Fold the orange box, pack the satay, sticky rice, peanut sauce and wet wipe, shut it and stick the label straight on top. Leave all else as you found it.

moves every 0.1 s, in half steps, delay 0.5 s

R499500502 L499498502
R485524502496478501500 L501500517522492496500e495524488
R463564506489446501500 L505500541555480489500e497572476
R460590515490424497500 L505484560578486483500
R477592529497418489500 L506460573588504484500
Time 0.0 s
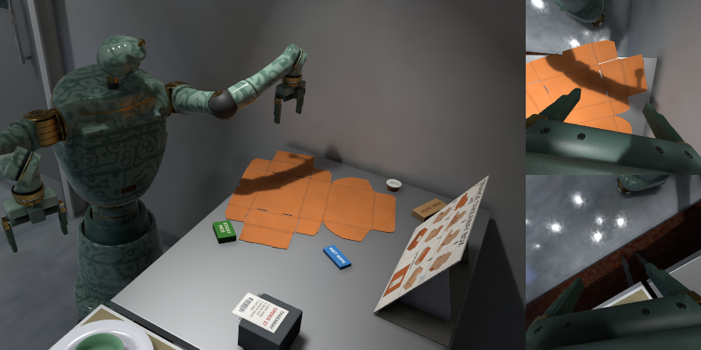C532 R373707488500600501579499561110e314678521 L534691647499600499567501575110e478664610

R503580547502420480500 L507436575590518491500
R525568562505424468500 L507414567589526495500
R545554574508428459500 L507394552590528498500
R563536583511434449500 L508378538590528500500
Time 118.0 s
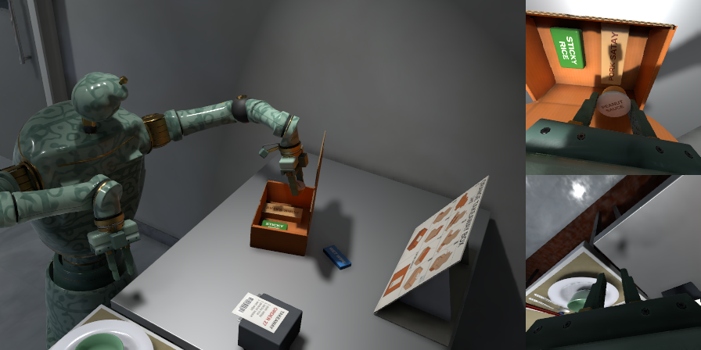C532 R426723475521593470581500558026e351664456 L539715564524596490540500592052e496679633

hold
hold
hold
L514516496
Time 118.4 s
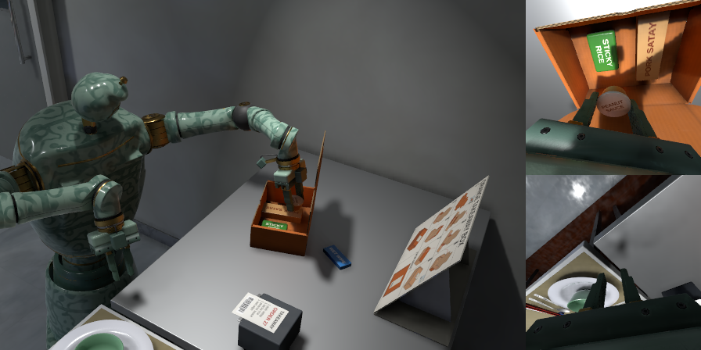C532 R426723475521593470581500558026e351664456 L537715549523596485554500584052e497679622

L528538490
L521560492
L507570498
L499574502500500500500
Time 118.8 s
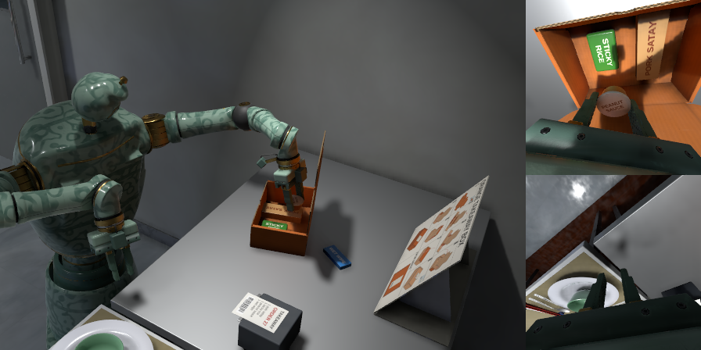C532 R426723475521593470581500558026e351664456 L538715549523596485554500584052e497679622

L498572501
L499556502
L499536502500500500512
L498516501
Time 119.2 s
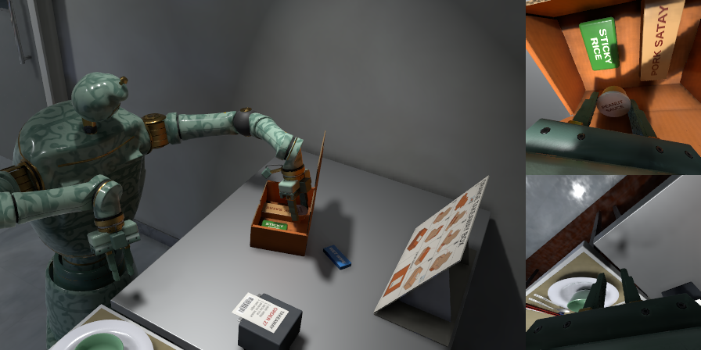C532 R426723475521593470581500558026e351664456 L541727547523596485554500584052e498685620

L498504499
hold
hold
hold
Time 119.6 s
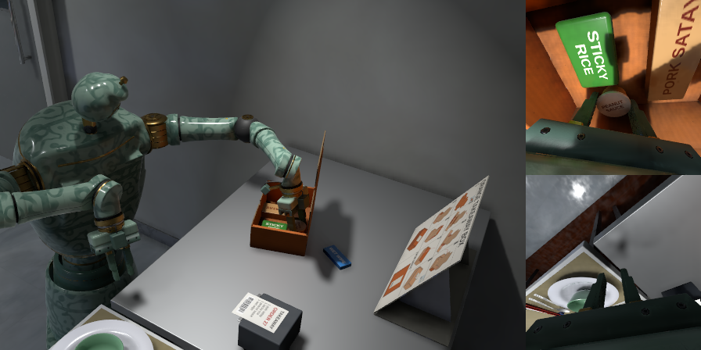C532 R426723475521593470581500558026e351664456 L541740548523596486553500584064e498691621

R479482487502506499500 L498452501
R459466475505514497500 L498406499e495452494
R446458470505516497500 L498382499
R449460468504516499500 L493390502
R455462468506518500500 L471410506
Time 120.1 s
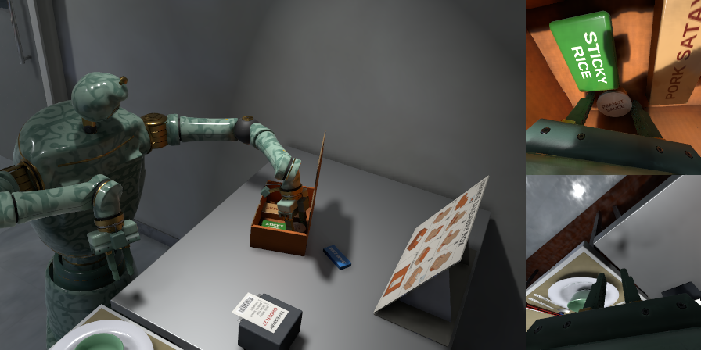C532 R426722475521593470581500558026e351664456 L541740548522596486554500584064e498691621

R456460466507518498500 L443430510501500502500
R454460464507518498500 L414462516501498504500
R457460462506518500500 L394490519501500504500
R463460458506520500500 L387504521501500504500
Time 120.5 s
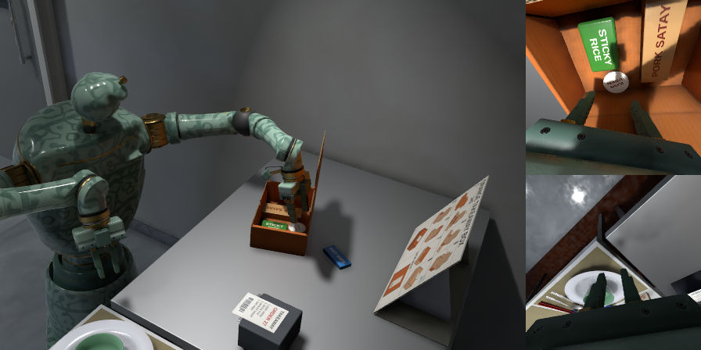C532 R416715469520594471587497549026e339663456 L541719548523596485554500584064e497681619

R467460455507522498500 L383508522500500506500
R468462453507522498500e477510501 L381506521502500509500
R471462452507522498540e484512499 L384506520
R476462449507522498540 L386506520502500507500
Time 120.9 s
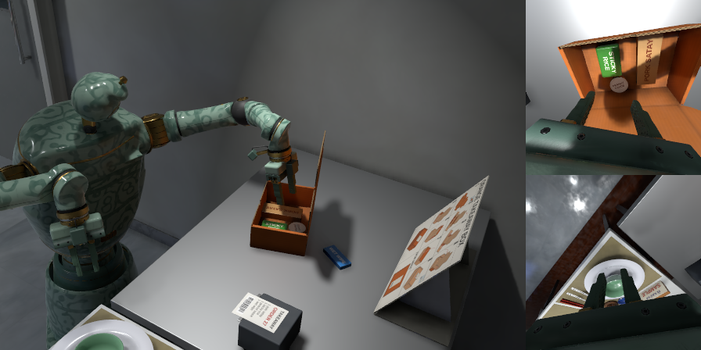C532 R406705460517595474593493536026e328663457 L521710551521597486554501584064e496675626

R479464452505522497540 L392506520502500507500
R486478471502514499518 L431504513
L474504505
hold
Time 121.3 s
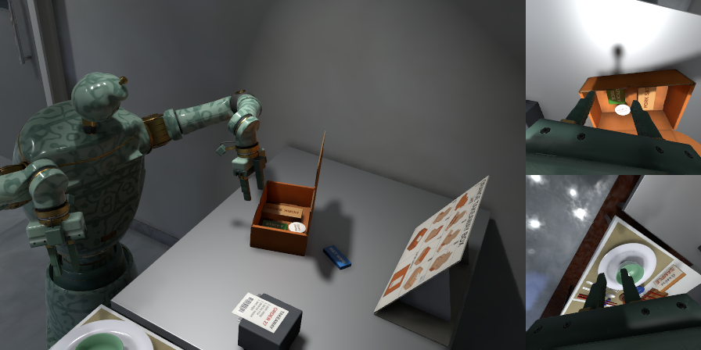C532 R400697450515596477598489519049e322664458 L497711555518597486554502584064e494672633

R501498502 L498500501499500502500
L498498501
hold
hold
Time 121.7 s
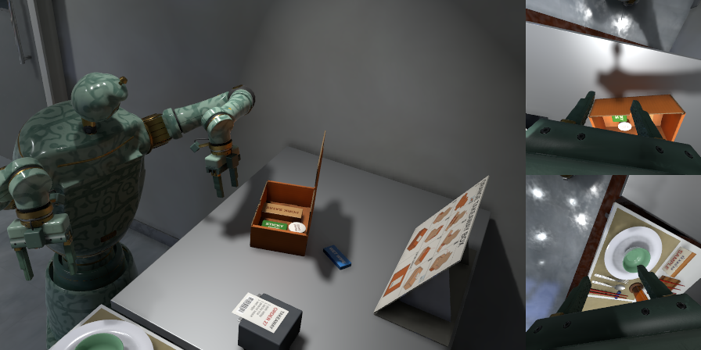C532 R398693445514597478599488511082e321664458 L485711558516598487553502584064e492669634

hold
hold
hold
R498492501e499494502 L499492502e497488503
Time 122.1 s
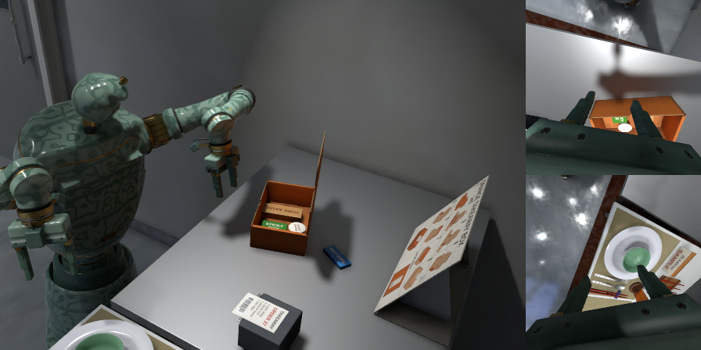C532 R398693445514597478599488511082e321664458 L485711558515598487553503584064e492669634

R498482501e497482503 L498482501e493478504
R497470503e498470508 L496470501e491468503
R497460503e497462510 L497462503498500499500e488462505
R498452501e497456510 L499454502e486454506
R498444501498500499500e499448512 L499444502e484446504
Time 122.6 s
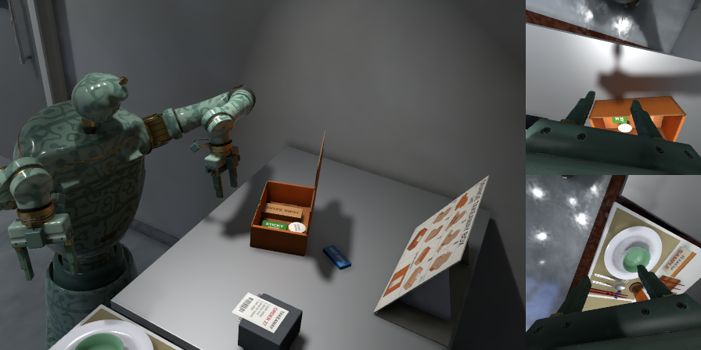C532 R398693445514597478599488511082e321663458 L485711558515598487553503585064e492669635

R497450503e497450512 L498448501e487450502
R498456501e497452510 L498454501e489454503
R500458500e499452510 L500458500e489454503
R500456500e499454510 L500458500e489454503
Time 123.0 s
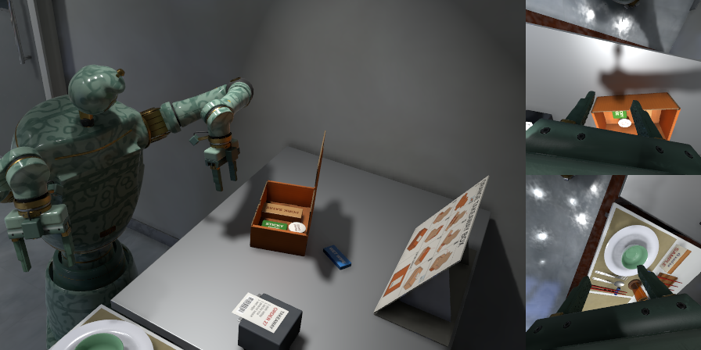C532 R397683445514596478599488511082e321655460 L485701558515598486553504584064e490660636

R499458502e500458508 L499460502e489458501
R500458500e500458508 L500458500e489458501
R500460500e500458508 L500460500e489458501
R500462500e498458508 L499460502e491458502
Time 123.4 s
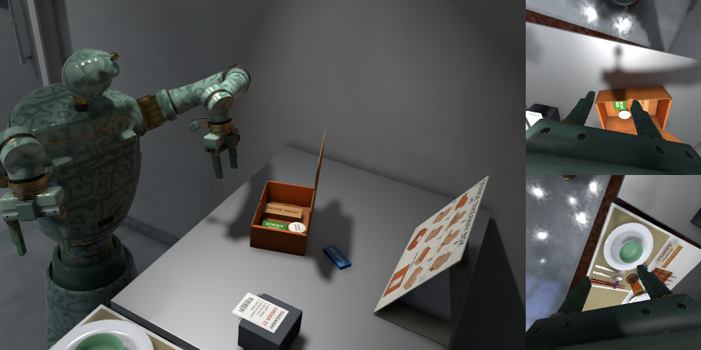C532 R397673445514596477599488511082e321644463 L485691558515598486553503584064e487649636

R499460502e498456508 L499460502e491458502
R499454502e500452508 L498454499e489454501
R498454499e500454508 L498454499e490452499
R498456499e500454508 L500456500e489454501
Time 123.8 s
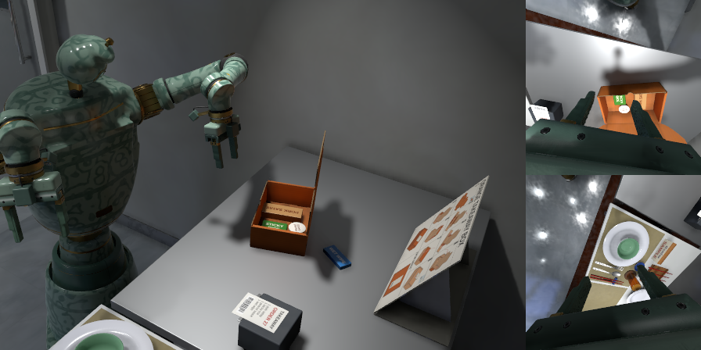C532 R397664445514596477599488511082e321635465 L485683558515598486553504584064e484640637

R500458500e502456509 L500460500e491456502
R500462500e502460507 L500462500e492460500
R500464500e503462505 L500462500e494462500
R500460500500500500500e503460505 L500460500e494460500
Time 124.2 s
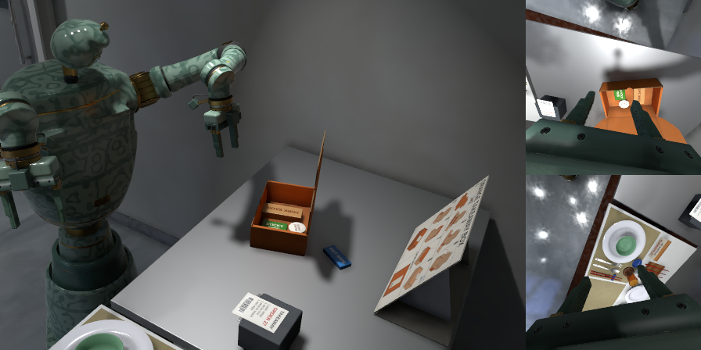C532 R397655445514596477599488511082e321625466 L484673558515598486554503584064e482630637

R500460500e503458505 L500460500e492458500
R500466500e501460504 L501464502e494460500
R500476500e499466502 L502474501e496466499
R500486500502500501500 L500486500502500501500
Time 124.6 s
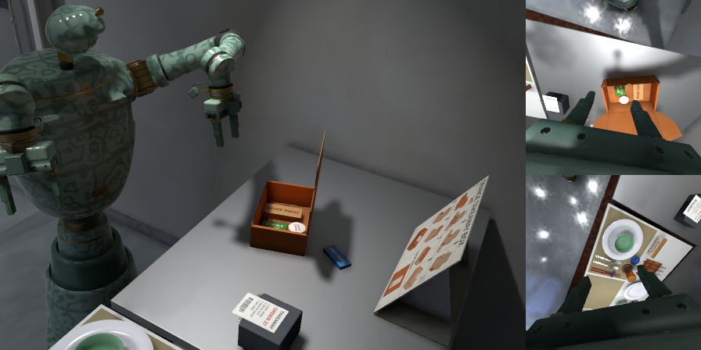C532 R397648445514596477599488511082e321616468 L485666558515598486553504584064e481622637

L500496500
R501500498 L500500500500500500500
hold
hold
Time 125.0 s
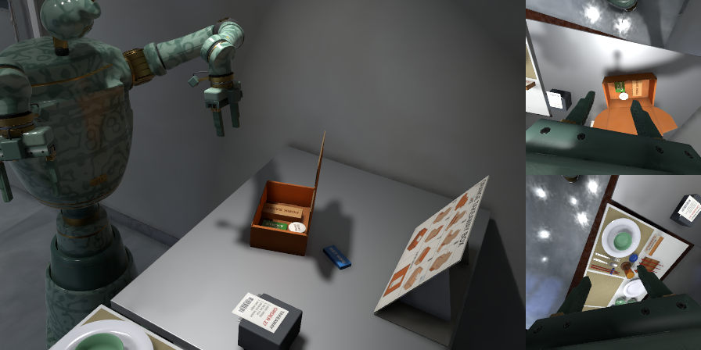C532 R398640445514596477599488511082e321608469 L485658558515598486554503584064e479613637

hold
B500500501
B501500505
B502499511
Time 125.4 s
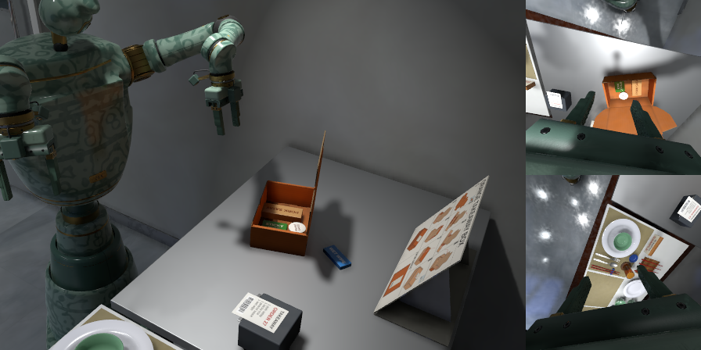C532 R398641445514597478599488511082e321607469 L485659557515598487554503584064e479613637

B503499519
B505499526
B506499533
B507498539
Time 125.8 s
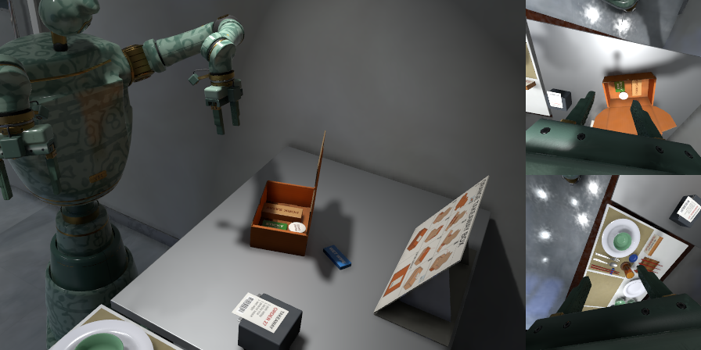C532 R399640445514597478599488511082e322607469 L485658558515598487553503585064e479613637

B508498546
B509497551
R499498502 B510497557
B511497562
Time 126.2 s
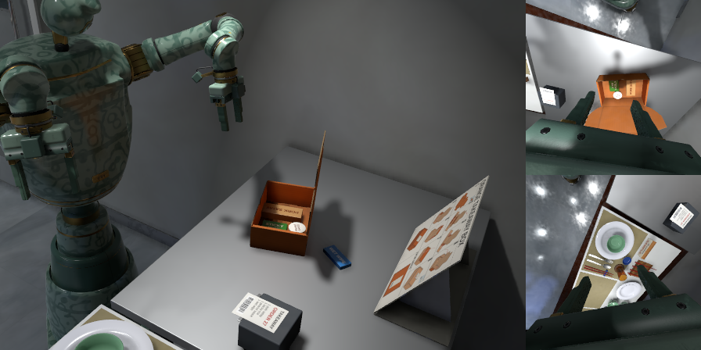C532 R411640447516597479598488519082e332607465 L489658566516598488547503588064e477612644

B512498567
B512497571
B513497575
B514497578
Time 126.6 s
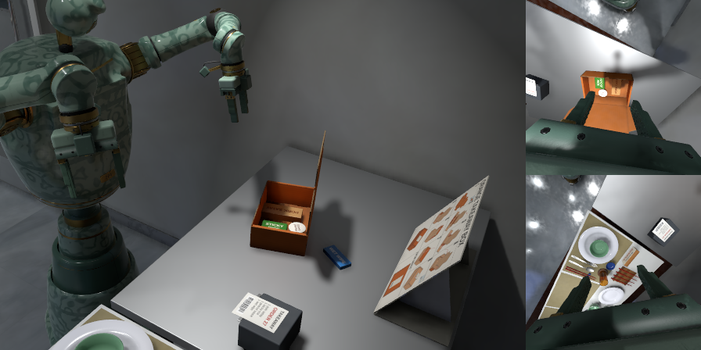C532 R438640454519597482593488535082e354607459 L494658585518598491531503595064e470612658

B515497581
B514497582
B515497584
B515496585
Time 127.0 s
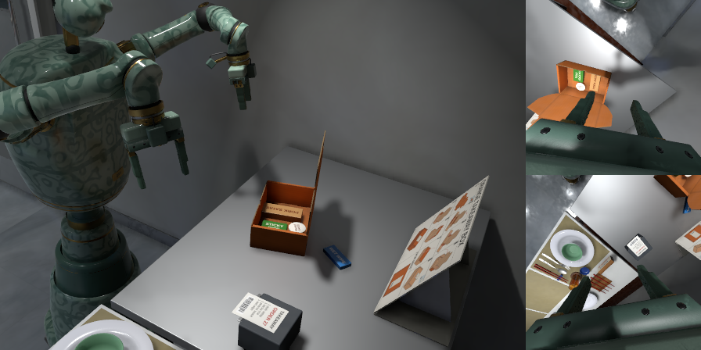C532 R465640468522597486585488552082e386607457 L496659607519598494512503599064e457613676

B515496586
B515497585
B515497584
B515497583
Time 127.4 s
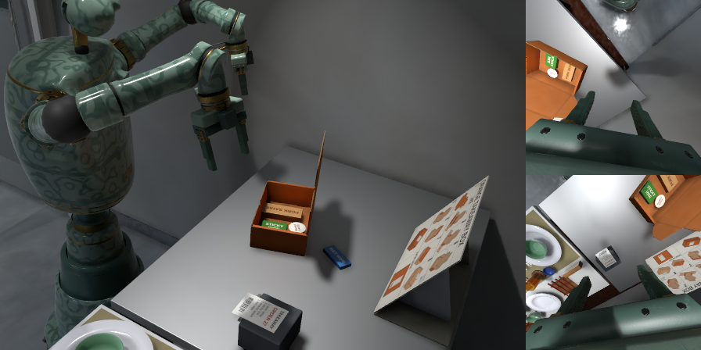C532 R497640493524597492569488571082e422607463 L492659636520598499488503599064e438613693

B514497581
B514497579
B513497575
B513497572
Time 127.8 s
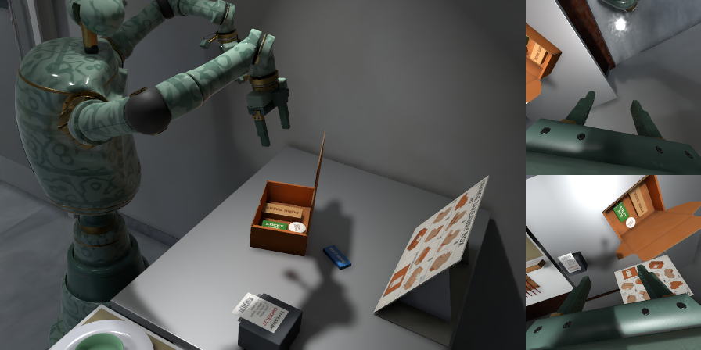C532 R522640526526597498549488586082e457607479 L481658663520598504463503593064e414612705

B512497567
B511497563
B510497558
B509498552
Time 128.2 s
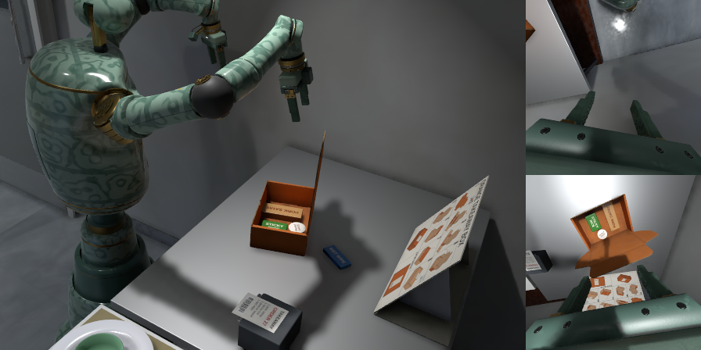C532 R536640562525597504527488595082e485607500 L465658685518598509442503582064e390612710

B508498546
B507498540
B506498534
B505499527
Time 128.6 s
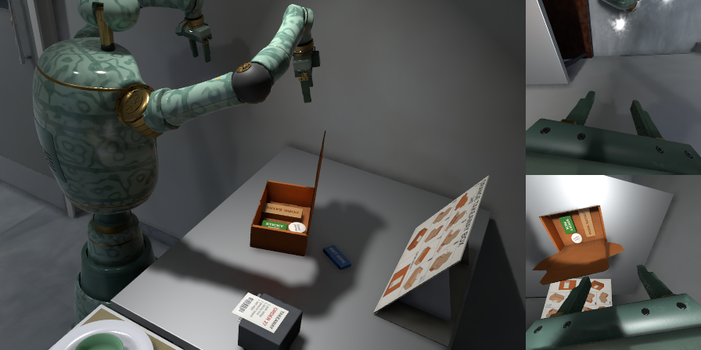C532 R542640593524597509509489599082e503607522 L448658700516598512428503569064e370612710

B504499520
B502499513
hold
hold
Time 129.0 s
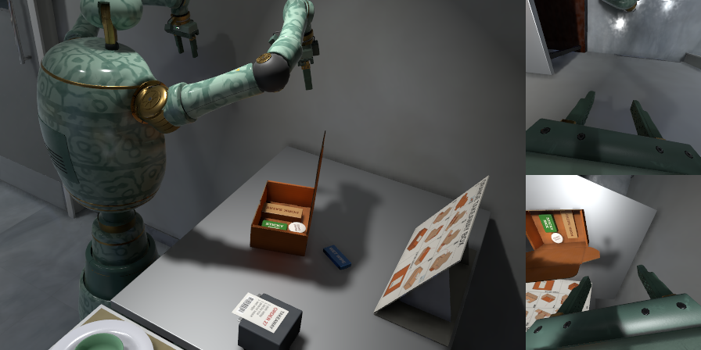C532 R542640614523597512495489599082e513607538 L435658709514598514419503559064e357612708

hold
hold
hold
R527524471501510502497
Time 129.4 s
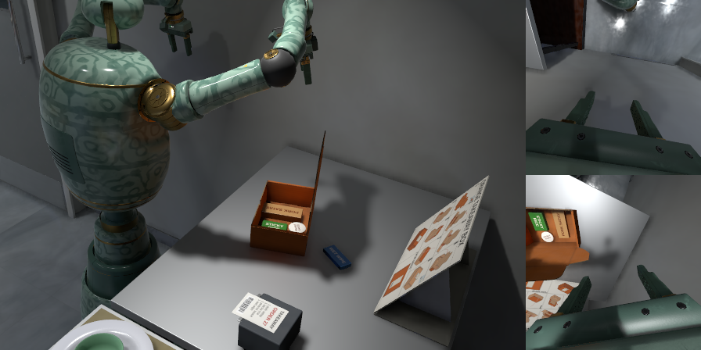C532 R542640620522597513492488599082e515607544 L432658710514598515417503556064e353612707

R555548441502520507500
R567560428503522509500
R567558428503522509500
R565558429502522507500
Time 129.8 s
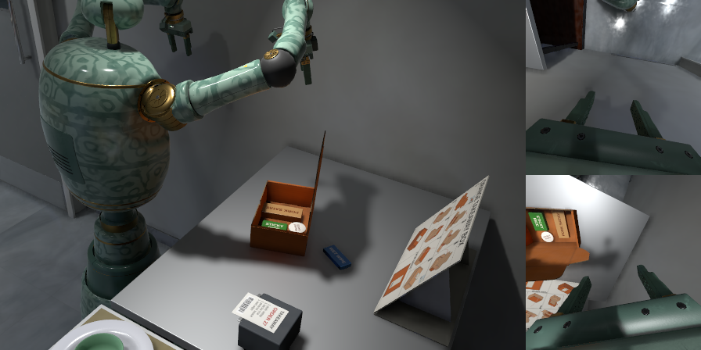C532 R542640619522597513492488599082e515607544 L432658710514598515417503556064e353612707

R564558431502524507500
R564558431502524507500
R565556429502522507500
R565556429502522507500
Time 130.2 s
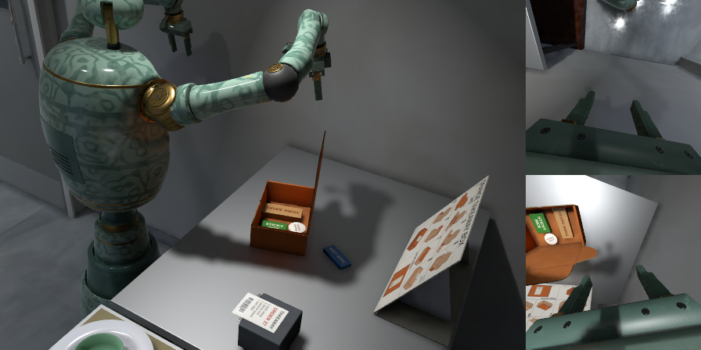C532 R557653604518598512511486598079e517616534 L432658710514598515417503556064e353612707

R564558431502522507500
R564558431502524507500
R566556432502524507500
R564556431502524507500
